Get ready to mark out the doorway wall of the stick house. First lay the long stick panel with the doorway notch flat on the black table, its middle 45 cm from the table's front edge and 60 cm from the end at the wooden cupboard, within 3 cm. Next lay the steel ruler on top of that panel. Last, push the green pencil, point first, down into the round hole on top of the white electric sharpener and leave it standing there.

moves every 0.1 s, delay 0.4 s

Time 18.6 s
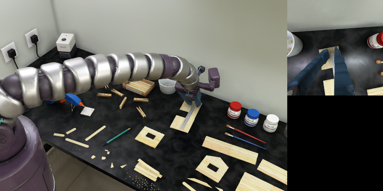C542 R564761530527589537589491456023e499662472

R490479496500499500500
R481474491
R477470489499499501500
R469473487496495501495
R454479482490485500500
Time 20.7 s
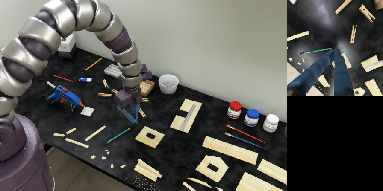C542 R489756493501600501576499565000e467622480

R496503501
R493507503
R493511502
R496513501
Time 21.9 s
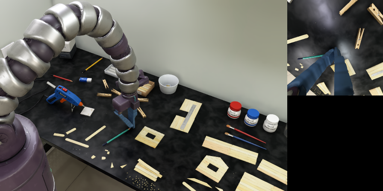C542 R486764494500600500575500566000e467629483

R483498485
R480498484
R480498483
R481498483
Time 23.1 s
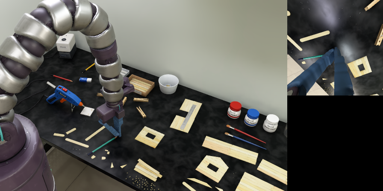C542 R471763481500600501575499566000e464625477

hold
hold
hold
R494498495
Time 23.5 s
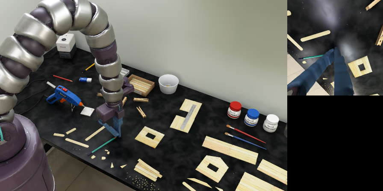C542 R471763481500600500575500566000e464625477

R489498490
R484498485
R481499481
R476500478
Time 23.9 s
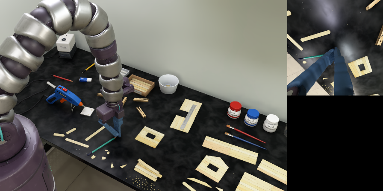C542 R471763481500600500575500566000e463625477

R478499479
R481499483
R488499488
R494499494
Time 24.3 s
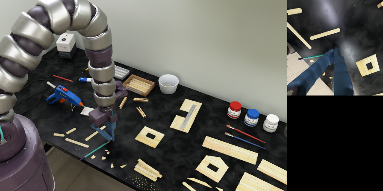C542 R463763474500600501575499566000e463624473

hold
hold
R499498499
hold
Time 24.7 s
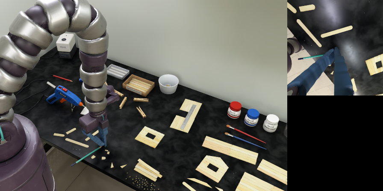C542 R457763468500600501575499566000e462625469

hold
hold
hold
hold
hold
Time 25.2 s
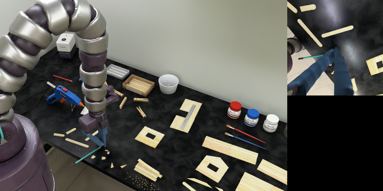C542 R457763468500600500575500566000e462625469

hold
hold
R501494500
R501488500501500501500
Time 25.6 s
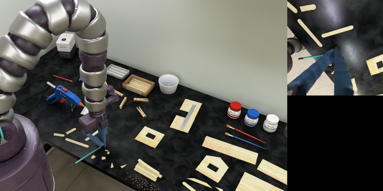C542 R457763468500600500575500566000e462625469

R498483494508500504500
R493479487515500508500
R490479483519501511500
R490485484519503511500
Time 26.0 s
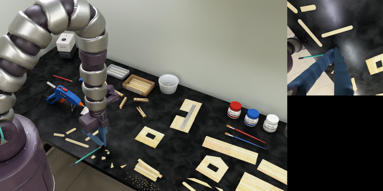C542 R457762468500600500575500566000e462624469

R490491483518505512500
R489493482518507514510
R488495480516515518508
R486497478513523524514
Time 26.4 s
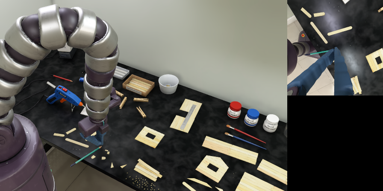C542 R454754463489597522576494565000e473620439

R487498478509527528500
R488500479503529530514
R488501480496529530500
R487503480490529529505
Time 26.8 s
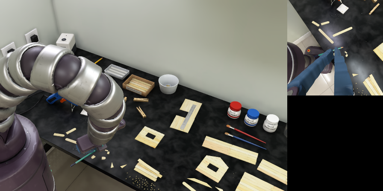C542 R449751455475584549587498549006e479632394

R487505478486528528500
R487508478485528527500
R487510480486526525500
R485512482487523523500
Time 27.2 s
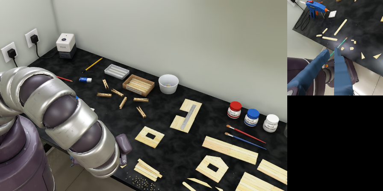C542 R444751446467569564593537507025e475645368

R486513489489517518500
R489513496492511513500
R494508500495506507500
R497502500497502502500
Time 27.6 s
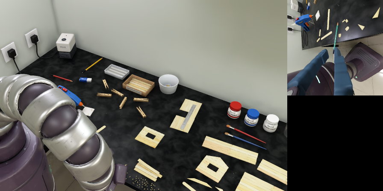C542 R438755437468569565565566463026e473648361

hold
hold
hold
hold
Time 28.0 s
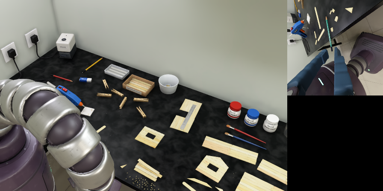C542 R435759435466569564547571448026e473653359

R499499501
R499500502
hold
hold
hold
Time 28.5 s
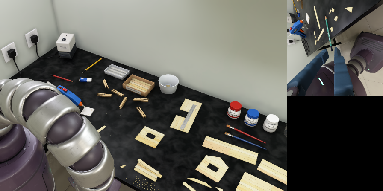C542 R435759435466570563547571447026e473652360

R496502508
R493507516500501500500
R490513520
R489517519
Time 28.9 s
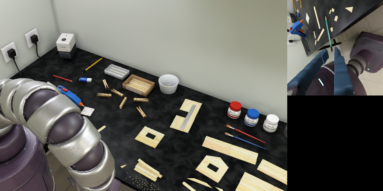C542 R434760436466570563547571447026e474653360

R491514516
R493510512500500499487
R495503508
R496496505
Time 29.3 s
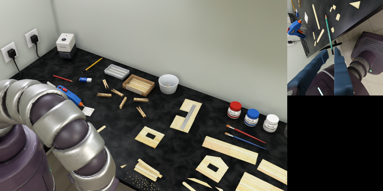C542 R431764442466569564547571447026e473659362

R497495503
R498497502500501500500
hold
R499499500500500500487
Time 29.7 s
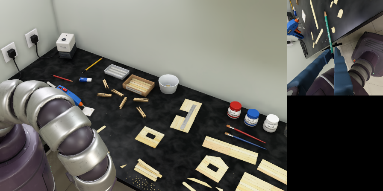C542 R429768447466569563547571448013e473666365

hold
hold
hold
hold
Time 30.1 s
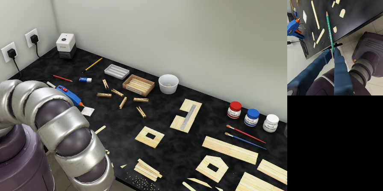C542 R428767447467569564547571447013e471666364

hold
R499491500
R500482500
R505473501
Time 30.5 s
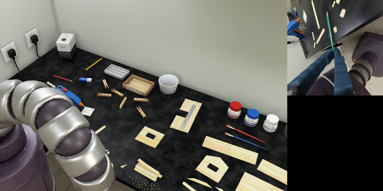C542 R428767447467569564547571447005e472666364

R514468503
R525461514
R531454529
R529452539503498498500
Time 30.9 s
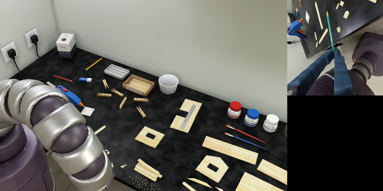C542 R429762447467570564547570447005e471662364

R522453544506495494500
R514455547510489488500
R507459548512484483500
R500463547513480480500
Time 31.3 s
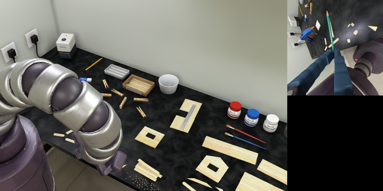C542 R440744455465571561548569446005e478639378

R496466547514477479500
R492471545515477478500
R490474543515477477500
R488476542515476477500
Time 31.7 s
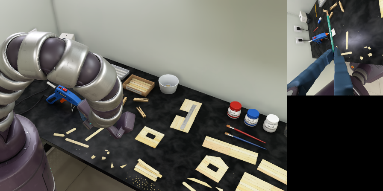C542 R445726475466571561570562466005e477619397

R486478540515475477500
R484479540515475477500
R484481539515475477500
R484483538515474476500
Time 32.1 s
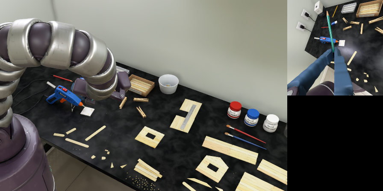C542 R441715494467571561593537507005e472610410

R483484537515474476500
R482484536516476476500
R481485535516476476500
R481486535517477475500
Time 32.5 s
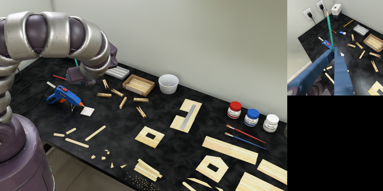C542 R435707511466571562588500548005e467606422

R482488536518479474500
R481488535519480474500
R481488535519481473500
R480489535518482472500
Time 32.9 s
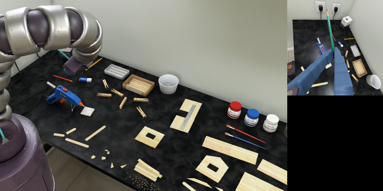C542 R428701527468570564556460572005e463604433

R480489536518483470500
R482490536517485470500
R482490537517487469500e475500540
R481490538517488468500
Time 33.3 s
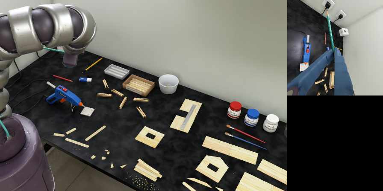C542 R420696543474564572510427568005e458607442

R480489538516489467500
R479490539515491467500
R478491541514492466500
R478492543514494465500e417502554
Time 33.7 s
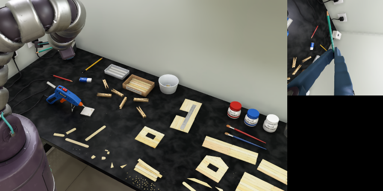C542 R412693559483555582461420545005e449607458

R478491544513496465500e414512548
R477492546512498466500e414519541
R476494549511500467500e418528538
R476497553510502471500e428535535
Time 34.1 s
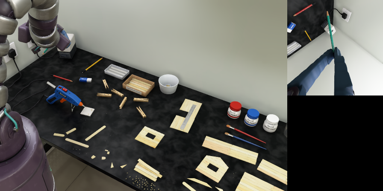C542 R403690577493542590420443520005e425603481

R476501554508503477500e442539532
R479505553506503487500
R484507548504502495500
R491509536
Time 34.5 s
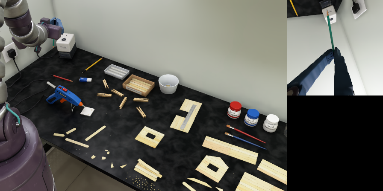C542 R394689599506527596401486510005e392610499

R496509525
R499502513
hold
hold
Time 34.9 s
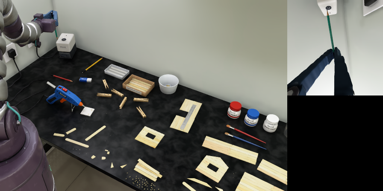C542 R386692622515518597401502514005e374626512

hold
hold
R500499499
hold
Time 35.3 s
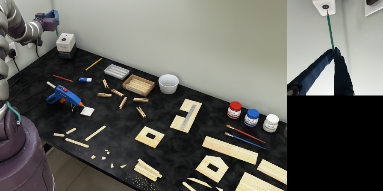C542 R386694627513517598401502513005e375630516

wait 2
R502499504
R504501510501500500500
R505503514
R506503515502499501500
R507503516
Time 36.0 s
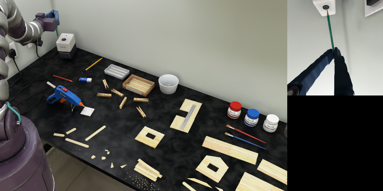C542 R386694627513518598401502513005e375631516

R506505515
R504507509
R502506503
R500502501
